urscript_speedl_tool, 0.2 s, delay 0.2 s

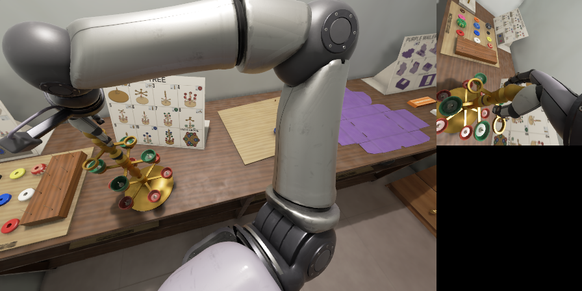R -265 252 207, 0 100 0, -86 0 51, 48, tips 13 9 104, 20 69 106, 5 69 106, -8 34 55. Base. Head -31 54. Camera 556, 0 81 59, 100 0 0

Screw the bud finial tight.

speedl(in_tool([-0.001, 0.000, 0.002, -0.01, 0.03, 0.00]), a=5)
rq_move(108)
set_thumb([0.000, 0.000, 0.000])
set_index([0.000, 0.000, 0.000])
set_middle([0.000, 0.000, 0.000])
set_ring([0.000, 0.000, 0.000])
set_base([0.001, -0.001, 0.00])
set_head([0.00, 0.00])
